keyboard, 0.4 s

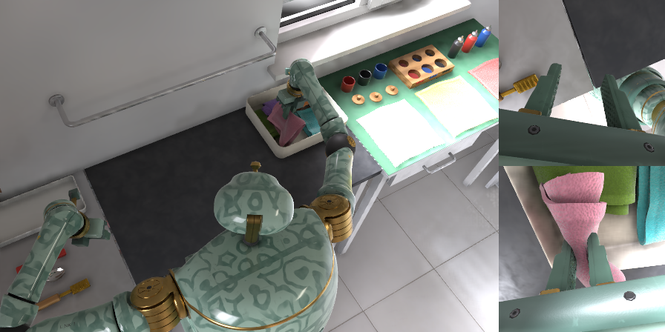R 223 1321 1117, -9 100 -5, 88 10 47, 14. L -346 1244 585, 17 95 25, 99 -15 -7, 45. Base. Camera 1451, 5 83 56, 100 -6 0

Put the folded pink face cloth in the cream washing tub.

R> d6 f24 w4 x7
